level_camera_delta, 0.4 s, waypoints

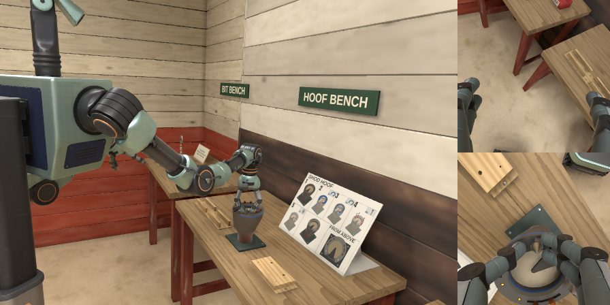R 98 498 1165, 0 100 0, -98 0 19, 18, tips 0 -18 145, 12 17 146, -12 17 146. L -455 395 1395, 33 75 58, 95 -25 -21, 126, tips 0 75 145, 12 -74 147, -12 -74 147. Base. Camera 675, 1 22 97, 100 -4 0

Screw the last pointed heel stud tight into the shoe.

R499501501500465500501t500500500i500501499m500500500 L500500500500500500499t500500500i500501500m500501500 B500500500
